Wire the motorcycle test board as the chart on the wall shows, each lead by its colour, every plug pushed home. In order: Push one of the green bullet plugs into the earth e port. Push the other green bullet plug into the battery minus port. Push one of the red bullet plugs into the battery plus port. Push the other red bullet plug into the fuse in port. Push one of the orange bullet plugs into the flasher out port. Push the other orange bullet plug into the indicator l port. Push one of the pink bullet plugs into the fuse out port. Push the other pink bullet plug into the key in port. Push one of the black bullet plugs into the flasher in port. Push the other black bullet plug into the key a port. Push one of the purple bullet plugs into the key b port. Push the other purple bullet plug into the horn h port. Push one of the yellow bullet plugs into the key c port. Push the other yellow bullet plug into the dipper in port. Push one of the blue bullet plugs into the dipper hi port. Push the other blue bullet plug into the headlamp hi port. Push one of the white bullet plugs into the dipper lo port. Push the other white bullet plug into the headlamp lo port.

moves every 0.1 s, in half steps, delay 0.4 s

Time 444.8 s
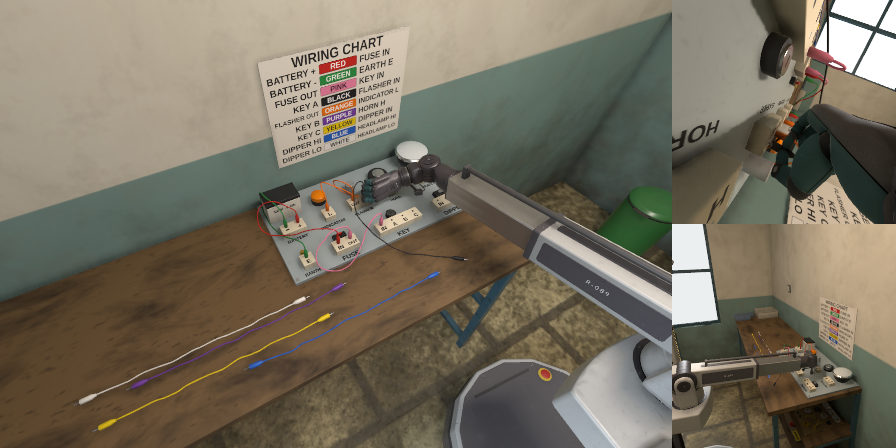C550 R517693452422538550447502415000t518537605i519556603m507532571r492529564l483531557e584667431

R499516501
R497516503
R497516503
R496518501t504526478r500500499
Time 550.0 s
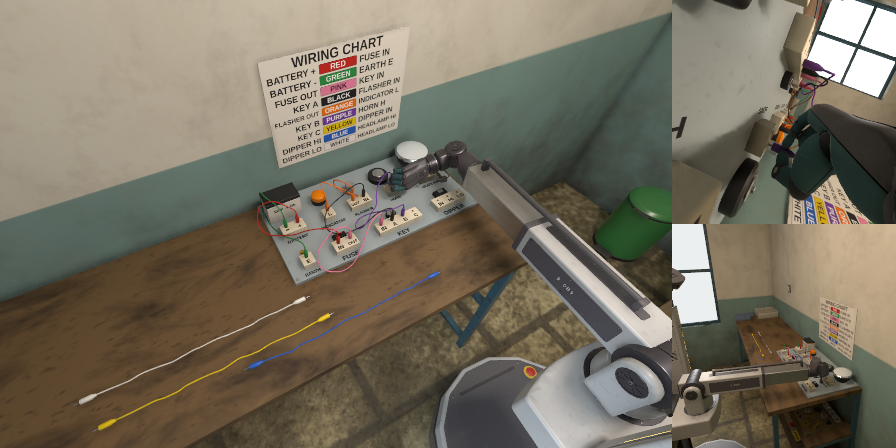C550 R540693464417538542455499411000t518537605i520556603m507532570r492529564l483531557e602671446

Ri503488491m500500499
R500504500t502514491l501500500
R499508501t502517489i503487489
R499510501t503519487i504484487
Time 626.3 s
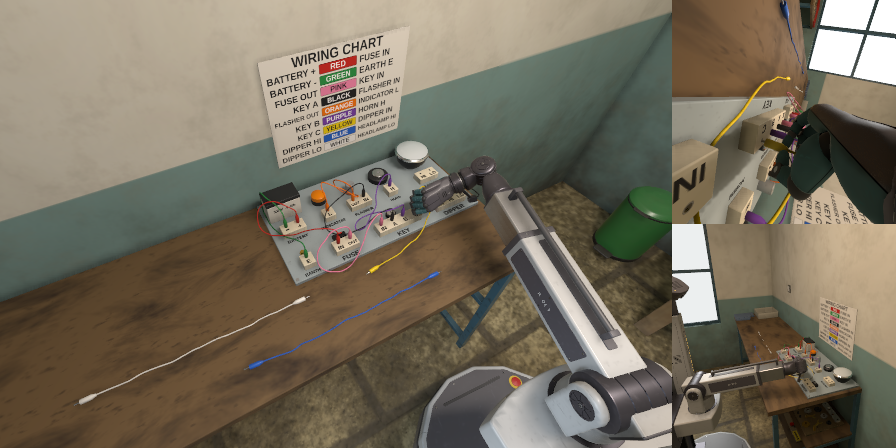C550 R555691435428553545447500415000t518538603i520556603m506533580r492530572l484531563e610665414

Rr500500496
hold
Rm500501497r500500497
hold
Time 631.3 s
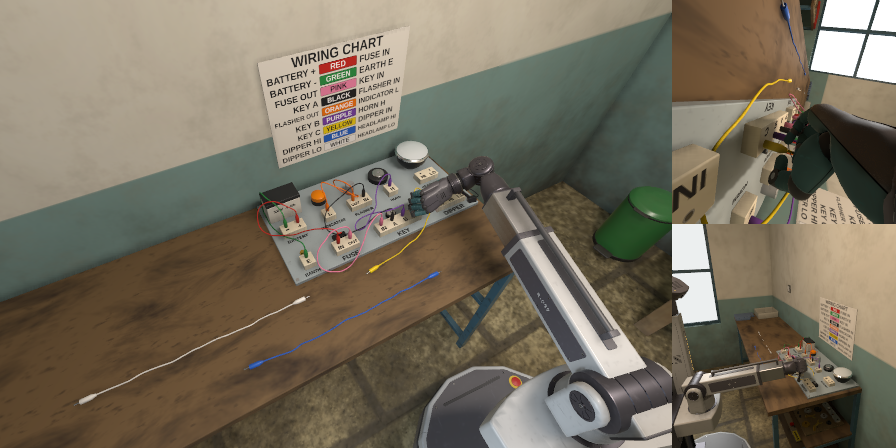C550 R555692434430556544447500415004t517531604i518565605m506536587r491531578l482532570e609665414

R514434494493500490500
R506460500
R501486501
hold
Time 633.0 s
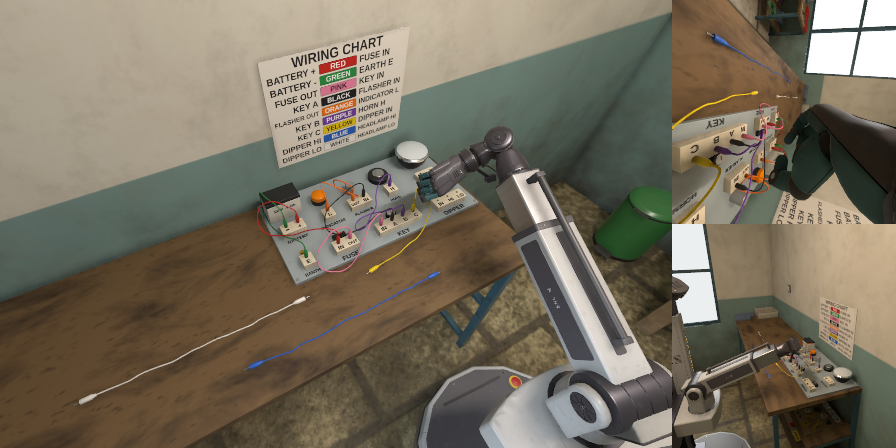C550 R556665422435565540447500415005t517531604i518565605m506537587r491531578l481532570e608639405

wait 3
B496498500
B485493500
B471486500
B461480499
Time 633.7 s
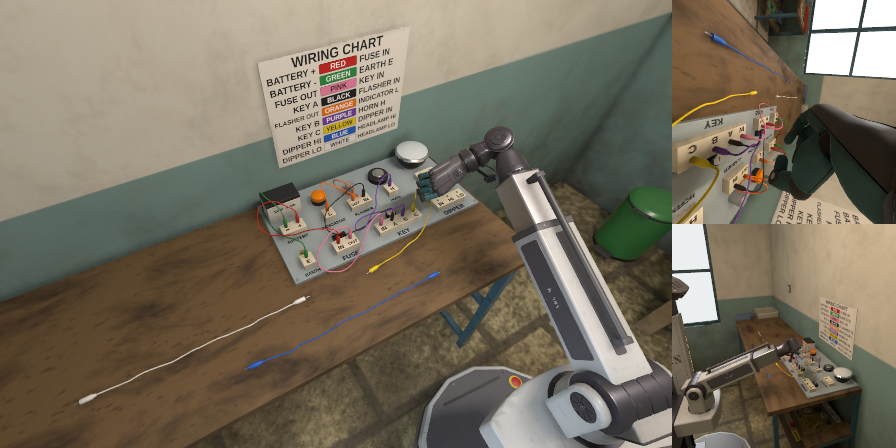C550 R556665422435564540447500415005t517531604i518565605m506537587r491531578l481532570e608639405

B458478499
R501498501 B461480500
B472486500
B487493500
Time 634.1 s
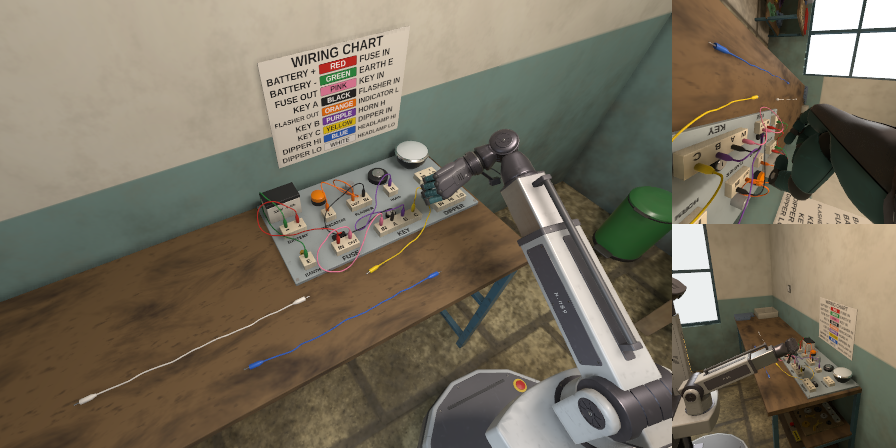C550 R560665418435565540447500415005t517531604i518565605m506537587r491531578l481532570e613639401

hold
hold
hold
hold
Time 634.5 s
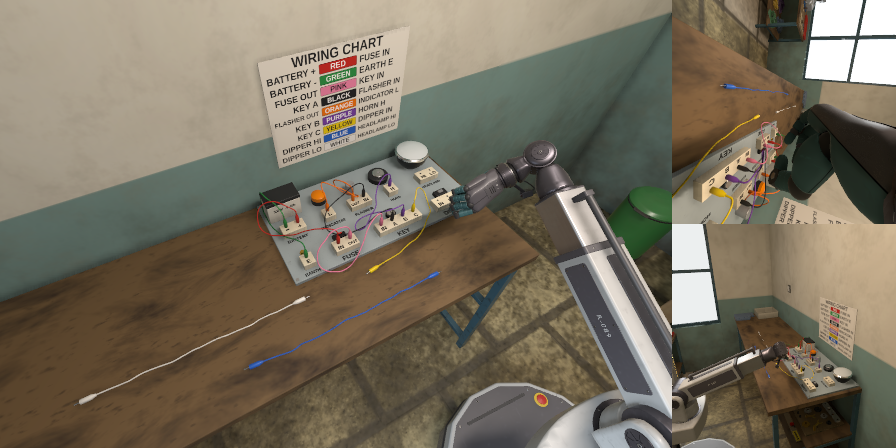C550 R576664406435564541447500415005t517531604i518565605m506537587r491531578l481532570e627639389

hold
hold
R494500500499514496500
R489500497496530493500
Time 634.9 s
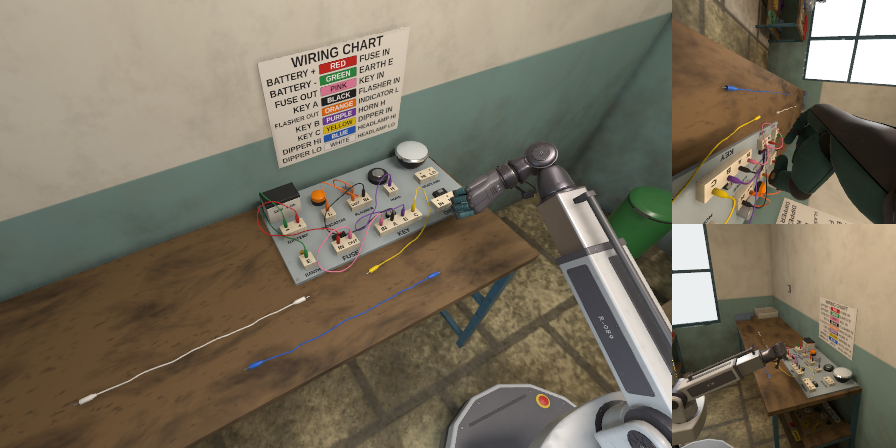C550 R576665406435564540447500415005t517531604i518565605m506537587r491531578l481532570e627639389

R483500494494542492500
R477500494493548490500
R477498494493552490500
R477500494493552490500
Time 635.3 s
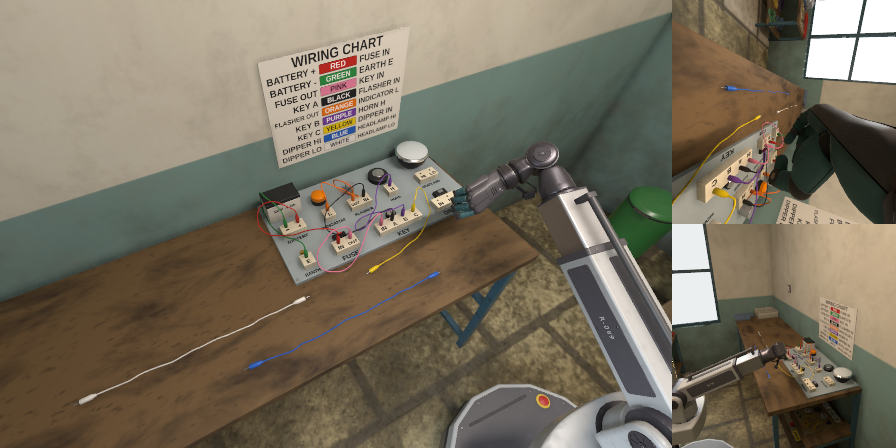C550 R575665406437565543444500417005t517531604i518565605m506537587r491531578l481532570e627639388

R477500492491552492500
R477498492489554492500
R477498494487554493500
R477500494489552494500
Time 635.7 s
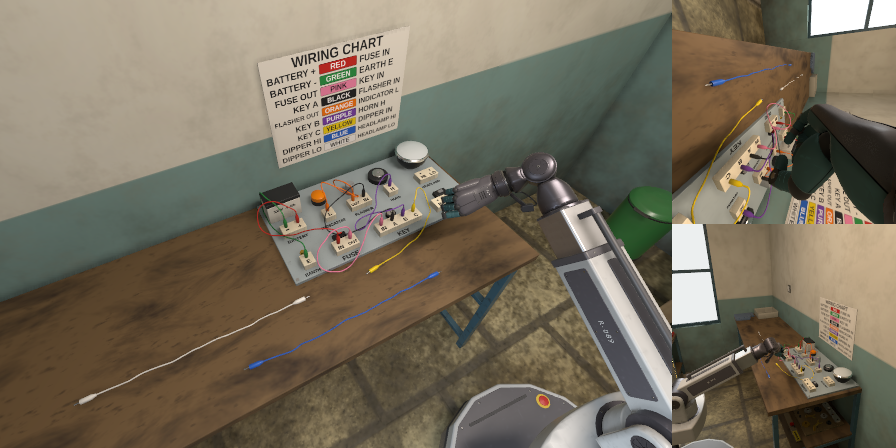C550 R572665406459572557420501441005t517531604i518565605m506537587r491531578l481532570e621637375

R475506494484552496500
R472510492480552497500
R467516490476548499500
R463524489472546500500
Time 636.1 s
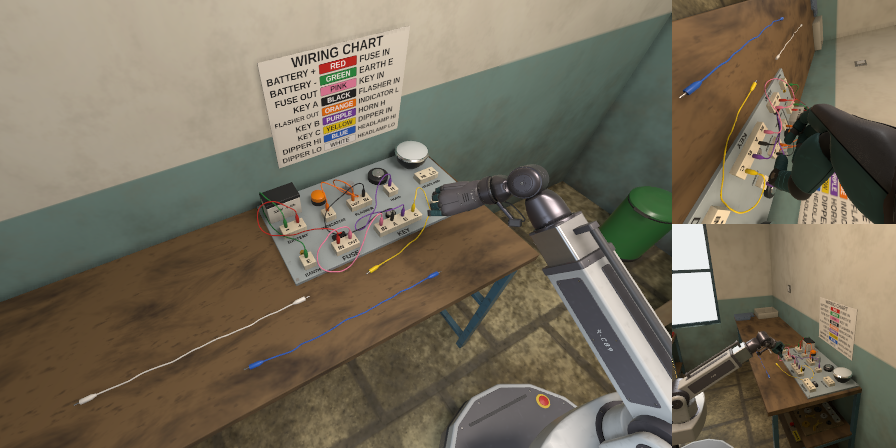C550 R568665404488578561403504476005t517531604i518565605m506537587r491531578l481532570e611634364

R460530489469546503500
R460532489466544506500
R458534489465542510500
R458536489463542514500
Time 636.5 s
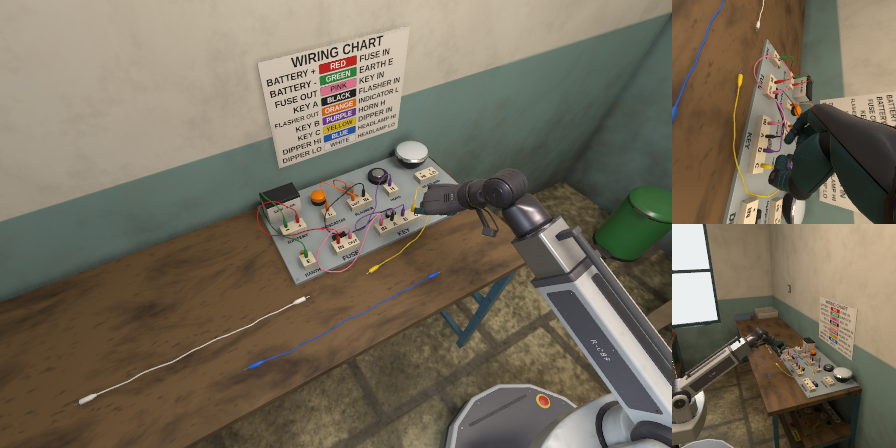C550 R563667402509585552401505509005t517531604i518565605m506537587r491531578l481532570e598632360

R459538487463542517500
R459540487463540520500
R456544487465540524500
R455552486466538526500
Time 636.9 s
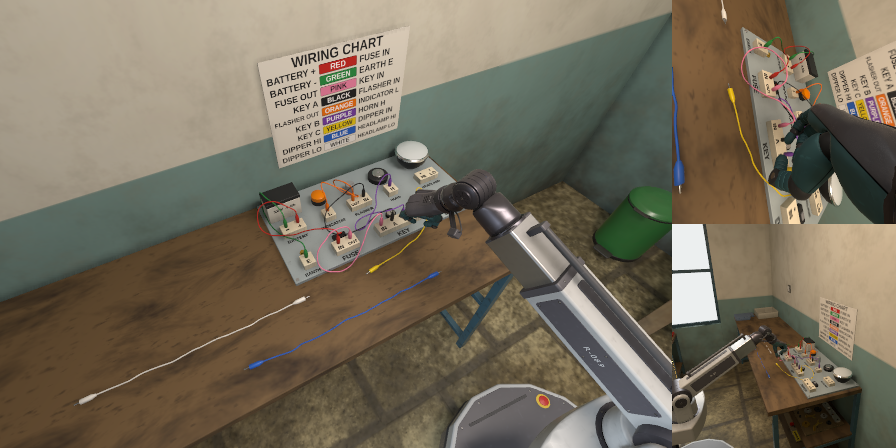C550 R554675398520596521410509543005t517531604i518565605m506537587r491531578l481532570e585634362

R456562485469536526500
R458570486473532524500
R466564489480522520500
R476552493489514514500
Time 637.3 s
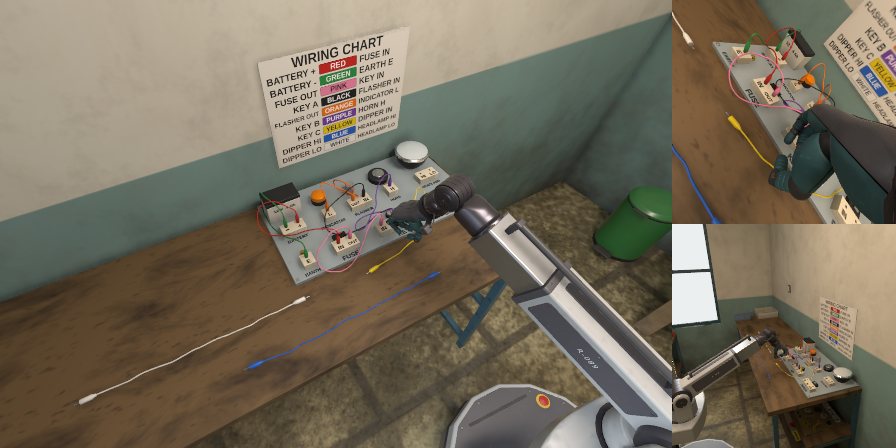C550 R545682394510599494423512563004t517531604i518565605m506537587r491531578l481532570e579640367

R489534497494508508500
R494516500499504504500
hold
R501500501
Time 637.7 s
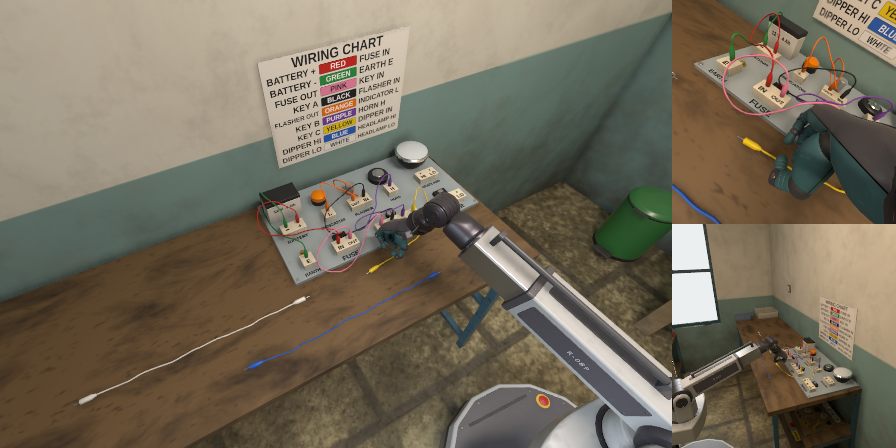C550 R535696390488595472439515577004t517531604i518565605m506537587r491531578l481532570e577653367

R501500501500500500500
hold
R500500500
R484510487503498503500
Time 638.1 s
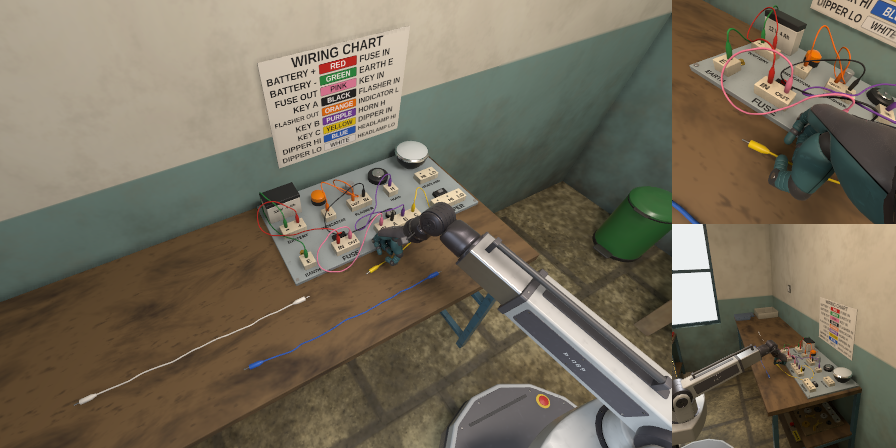C550 R532702389482594470442515580005t517531604i518565605m506537587r491531578l481532570e577658367

R469520475506498506500
R470532476507498504500
R479540484504498504500
R490534493
R497522497501500501500
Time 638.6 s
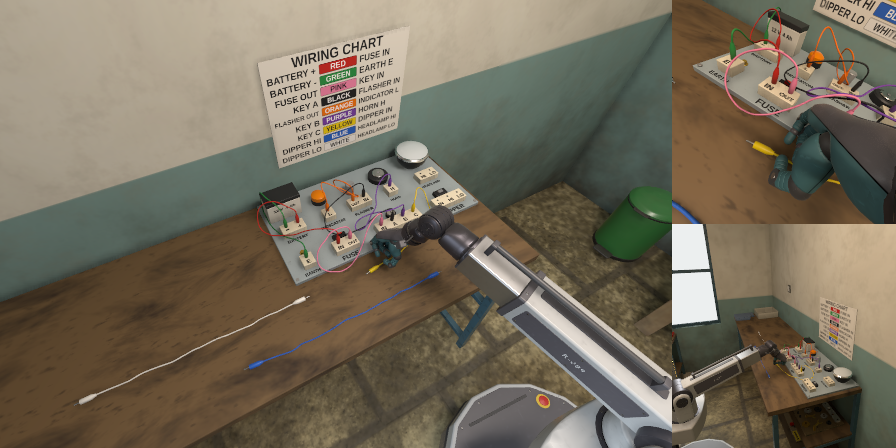C550 R529704387481594471441513580004t517531604i518565605m506537587r491531578l481532570e576659365

R501516499t500502500i499500502
R501514499t500505500i499498502
hold
Ri500498502
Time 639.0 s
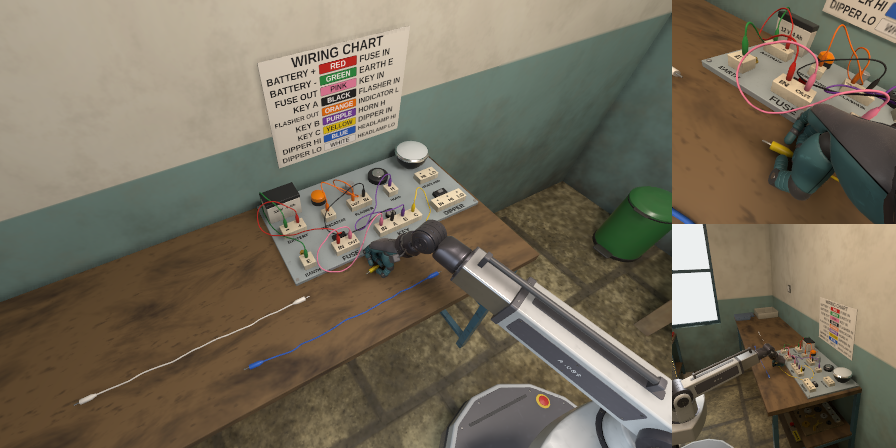C550 R525710384479594474440509580004t517531604i519564603m506537587r491531578l481532570e573665361

Rt500503501i500498502
Rt500503501i500498502
Rt500500501i500502502
Ri500500501m500499499r500499499l501500499
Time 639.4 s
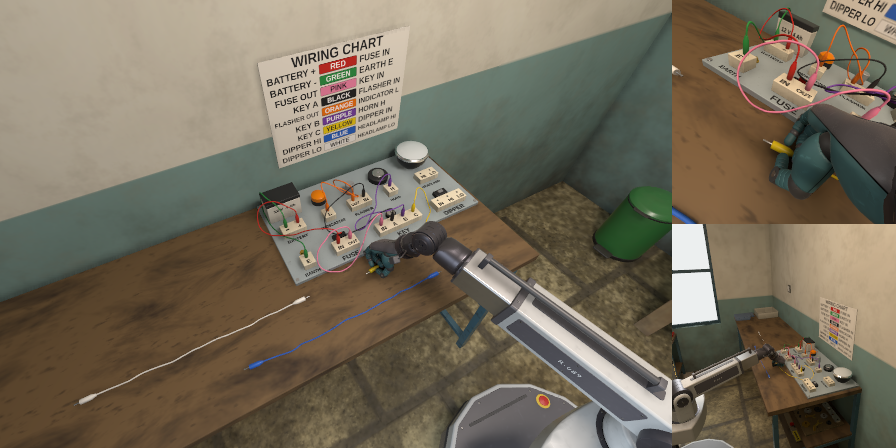C550 R525710384479594474440508580000t518534603i519561602m506536587r491531578l481532570e573666361

Rt500503499i500498500m500498496r500499496l501499496
Rl502499496
Rt499504499i500497500m500498496r500499496l502499496
Rt499503500m500498496r500499496l502500496
hold
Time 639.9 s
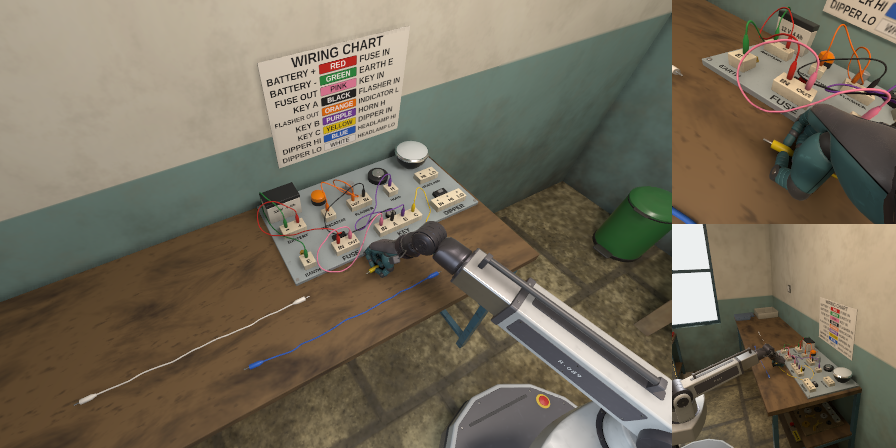C550 R525710384479594474440508580000t518535602i519558602m506536587r491531578l482532570e573666361

Rm500499496r500499496l501499496
Rm500499496r500499496l500499496
Rt499503499i500496500m500499496r500499496
R500508500t499506497i501493498m500499496r500499496l500500498
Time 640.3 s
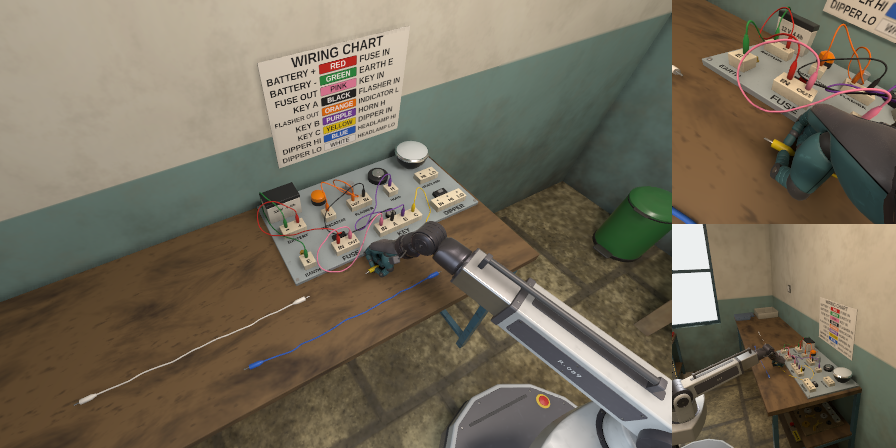C550 R525710384479594474440508580000t519537602i519558601m506534582r492530574l483531565e573666361

R500506500t500508496i502492497m500499496r500499496l500501498
Ri502491496m500500496r500500496
R501504501
Rt500508496m500500497r500500497l501500499
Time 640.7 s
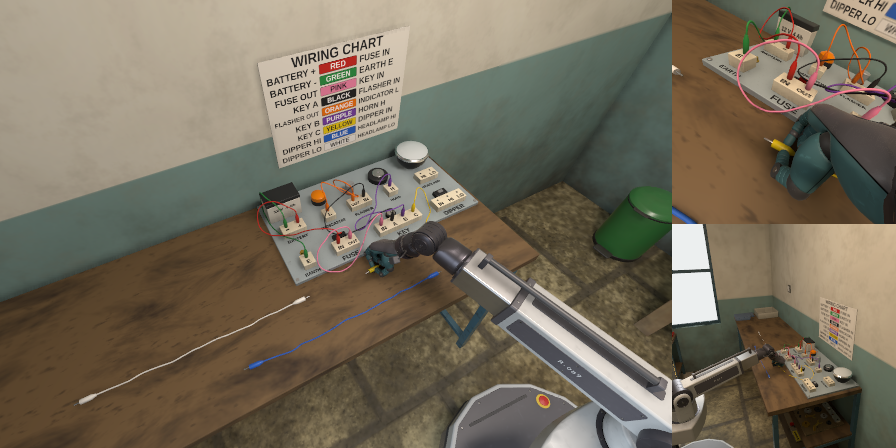C550 R525710384479594474440508580000t519537602i519558602m507533577r492529569l483530560e573666361

R500502503
R500498503
R501492501
R503478503501498499500
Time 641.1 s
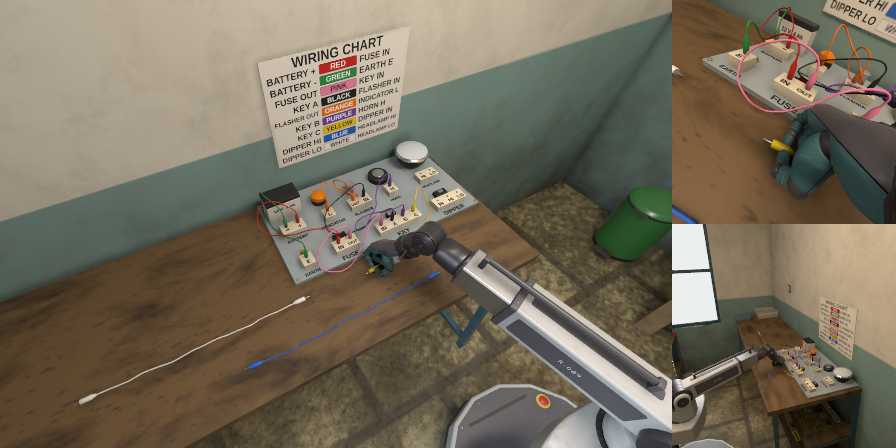C550 R525710384479594474440508580000t518538603i521558602m507532573r492528566l483531557e573666360

R506462506504496493500t501505497i500494497m500501499r500501498
R517446511514490483500t501503498i499496498
R525430517524484473500
R533420521531478469500
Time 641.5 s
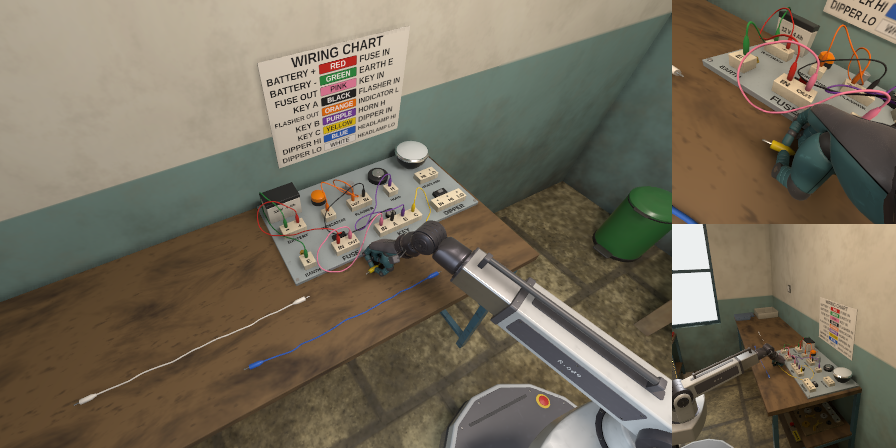C550 R525710384479594474440509580000t518538603i521558603m507532571r492528565l483531556e573665360

R538418524534472466500t500505497i500496498
R545418528534466469500t500506496i501495497
R551420531535460473500t500507496i501494497
R557428534532456479500t501508495i502493496
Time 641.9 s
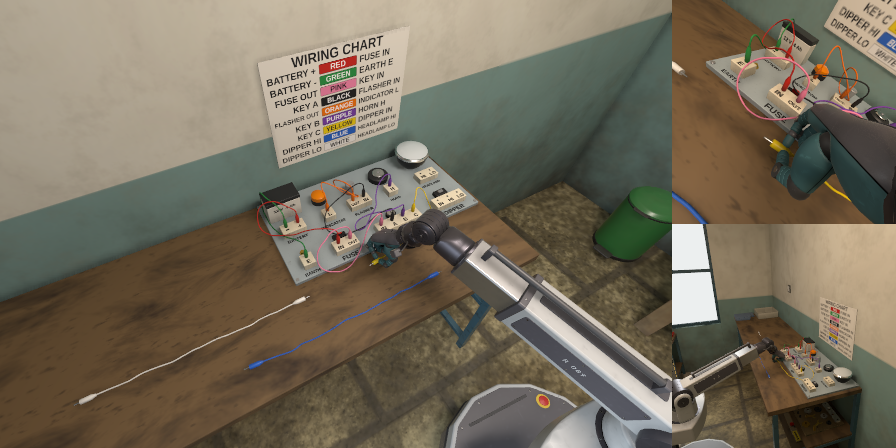C550 R529699386492598483436508576000t518537604i520557602m507533570r492529564l484531556e571654360

R562434539531454483500t501509495i502492496
R569448544528452489500
R576460548525450491500t501511494i500491495l500500501
R584476555525450494500
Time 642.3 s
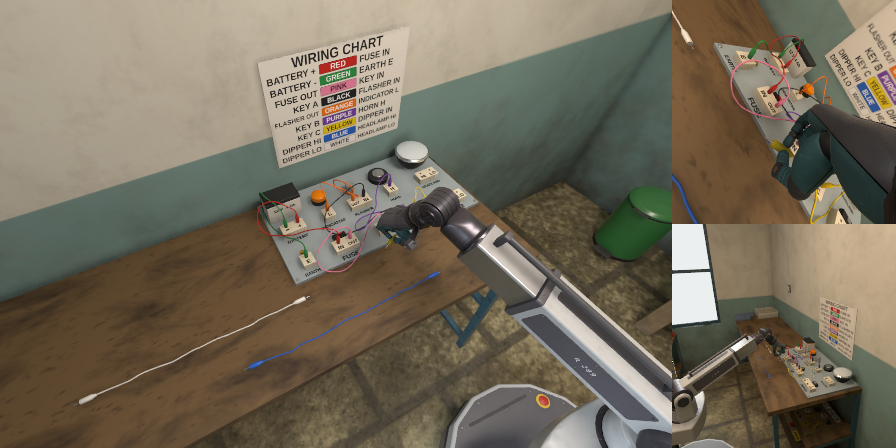C550 R539681393515598510420506560000t518538604i519557602m507533570r492529564l484531556e573639359

R585488562525448497500
R575496572523448500500
R562500579521448501500
R547502589518446504500
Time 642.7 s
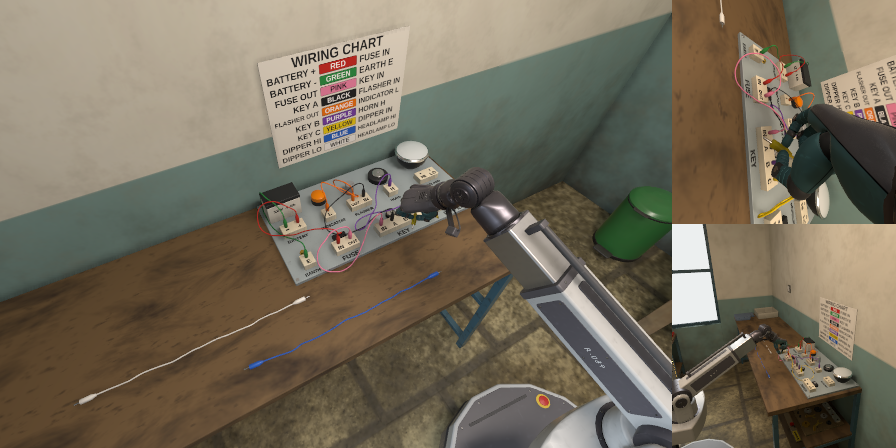C550 R553669402515592536405504530000t518538604i521556603m507533570r492529564l483531556e588631363

R534502596516446504500
R526500599516446507500
R521504595516446507500
R520516588514446508500
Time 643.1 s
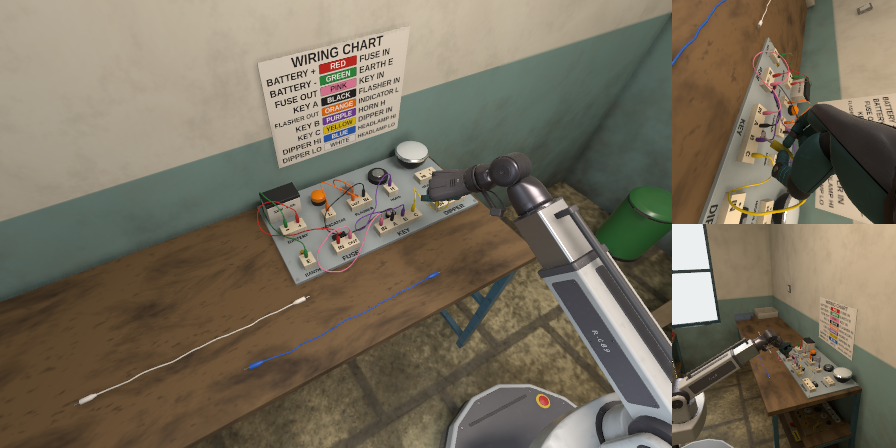C550 R569667417498584554400503492000t518538604i519556603m507533570r492529564l483531556e608633376

R517532576513446510500
R513554555510450510500
R507572535507456510500
R504578518504470507500t501510494i501492496
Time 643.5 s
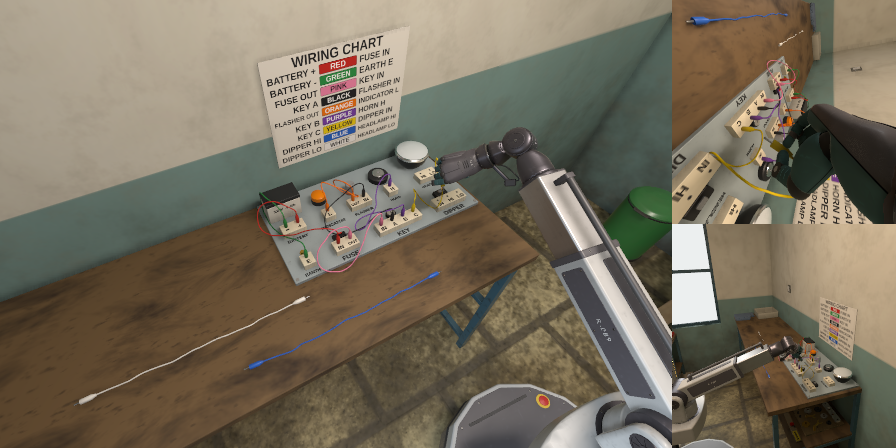C550 R573667435474577558409501458000t518538604i519556603m507533570r492529564l483531556e619635402

R503572506503486503500t501507496i501495498
R501550499500496500500t501505496i501496498
R500528500t501506496
R501516501
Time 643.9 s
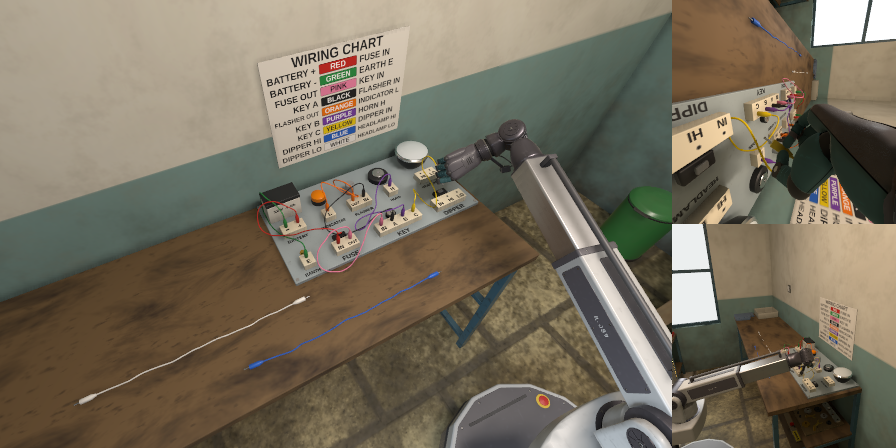C550 R576677449445569547435500424000t518538604i519556603m507533570r492529564l483531556e625646425

R501510501
hold
R500502500
hold
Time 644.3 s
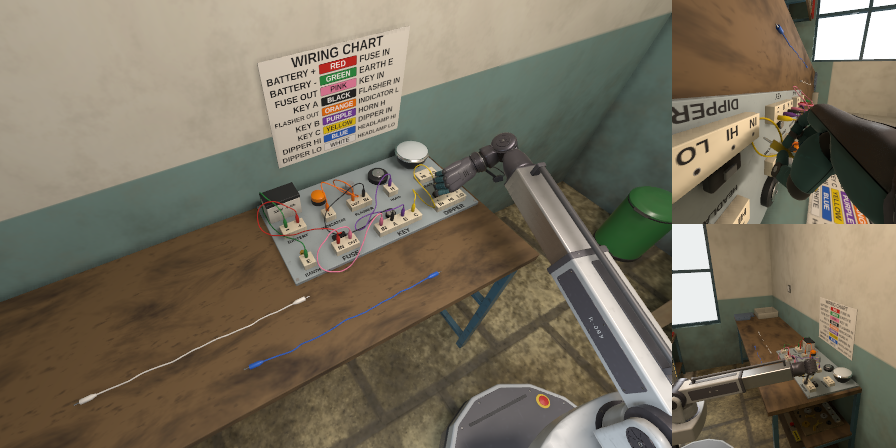C550 R576688450441568544440500420000t518537604i519556603m507533570r492529564l483531556e625657428

hold
hold
hold
hold
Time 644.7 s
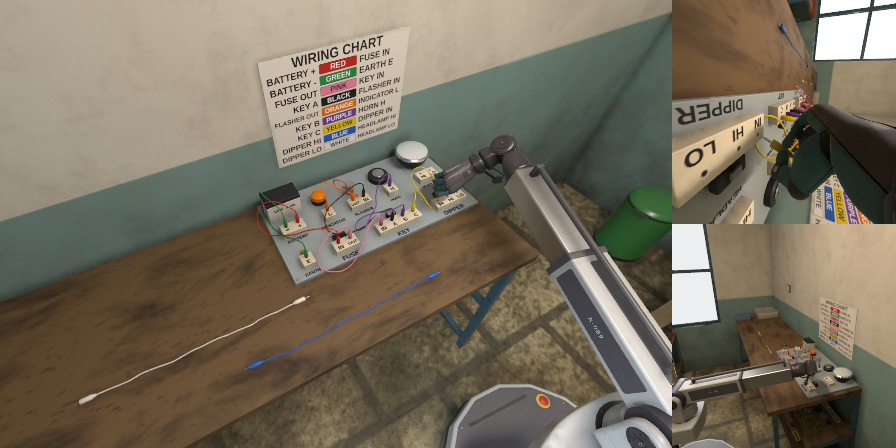C550 R576690450441568544440500420000t518537604i520556603m507533570r492529564l483531556e625658428

R500500500
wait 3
R492508503501498501500
R483516503501498504500
R487516501500500503500
R497512500
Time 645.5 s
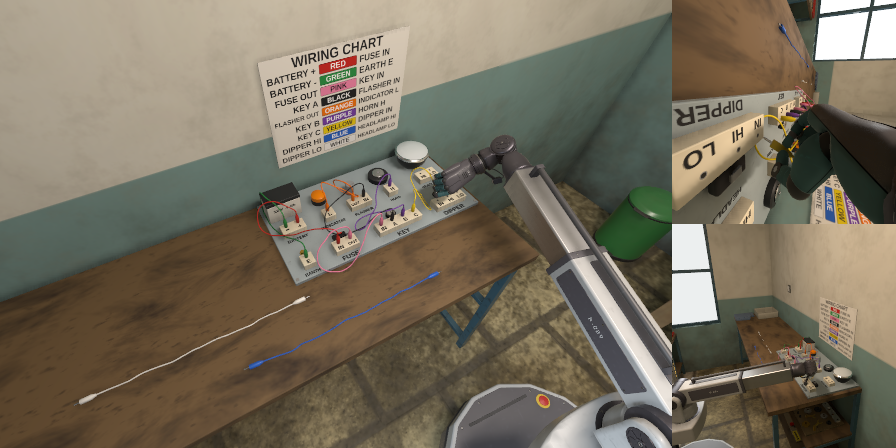C550 R576690449441568544440500420000t518537604i520556603m507533570r492529564l483531556e625658427

hold
hold
hold
hold
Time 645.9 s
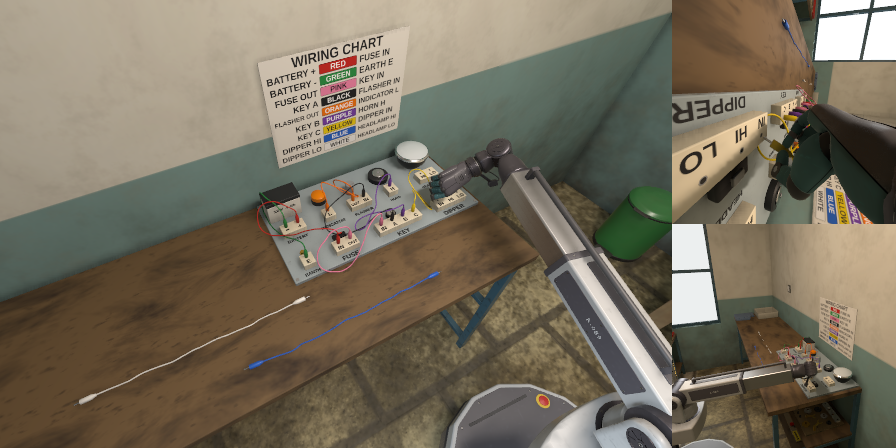C550 R573693450440567544440499420000t518537604i520556603m507533570r492529564l483531556e624660428

hold
R504498499506500508500t500505497i500497499m500500501l501500502
R508496497511500517500m500500502r499501500
R513496496514500520500t500504497i500498499m500500503r499501501l501500503
R511496497514500520500m500500504r499500502l500500504
R506498497t501504498m500501504r500500502l500500504
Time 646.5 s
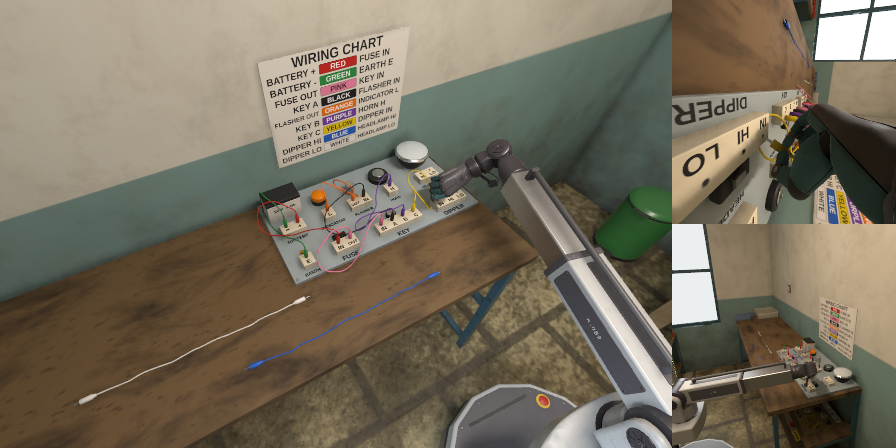C550 R574693450440567544440500420000t518538604i520556603m507533570r492529564l483531556e624661428

R504502499504500504500t501503498m500501504r500500502l500500504
R503504500
R503506500501500501500m500500502r500500501l501500503
R504504499507500510500m500500502
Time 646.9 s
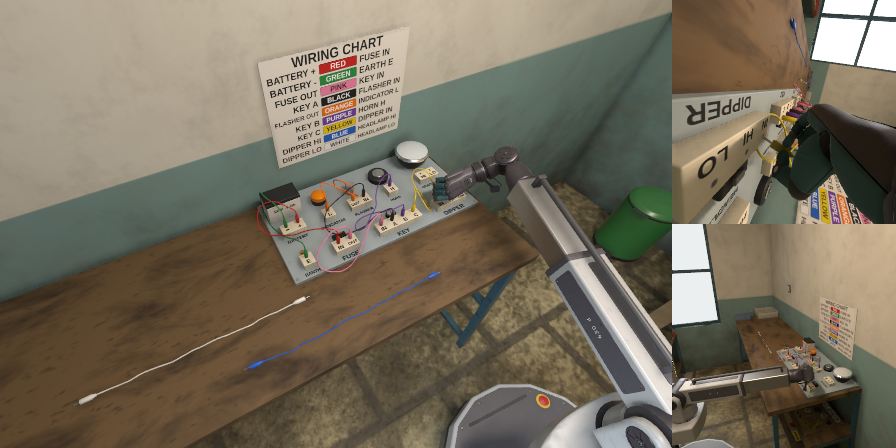C550 R575692449433556549440499420000t518538604i519557604m507533572r492529566l483531558e629665424

R506500497514500520500
R507500496517500523500
R507500496516500521500
R508500494510500513500
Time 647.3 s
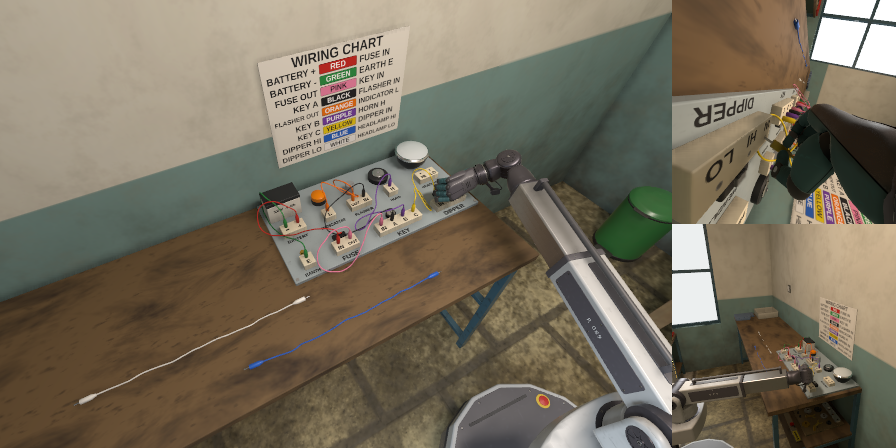C550 R576692449431551551440500420000t518537604i519557603m507533576r492529569l483531562e630667423

R507500496
R507500496
R507500496
hold
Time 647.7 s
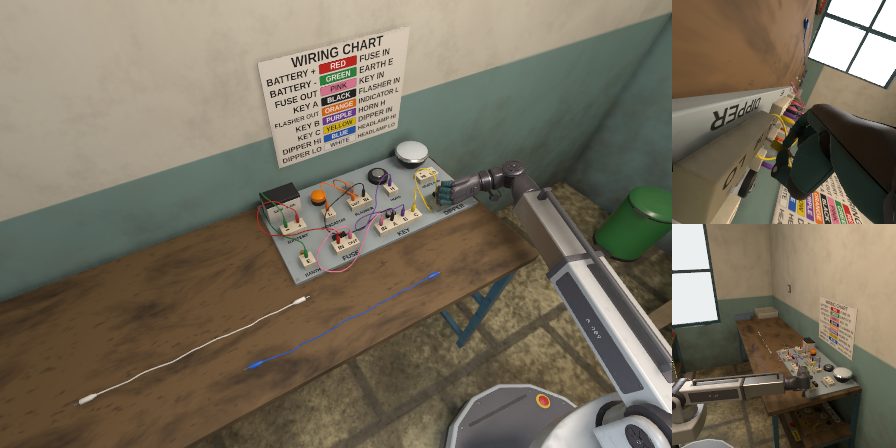C550 R577692448425535556440500420000t518537604i519557603m507533578r492529570l483531562e634673419

hold
R501500501
hold
hold
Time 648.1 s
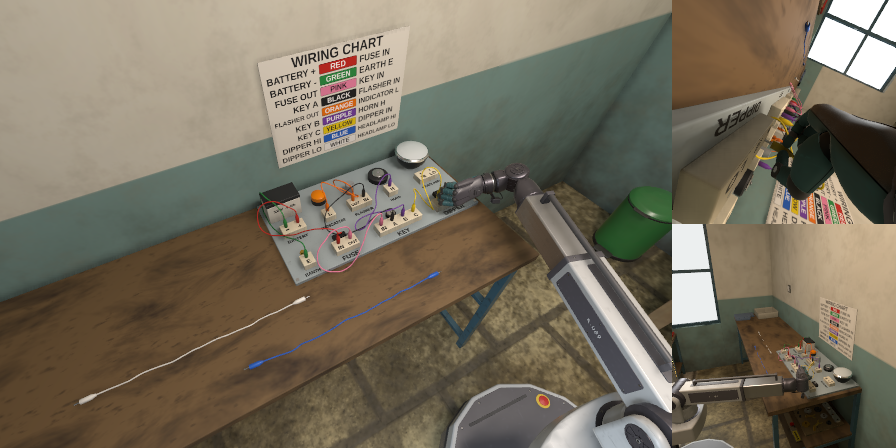C550 R578691447424532557440500420000t518537604i519557603m507533578r492529570l483531562e636674417

hold
hold
hold
hold
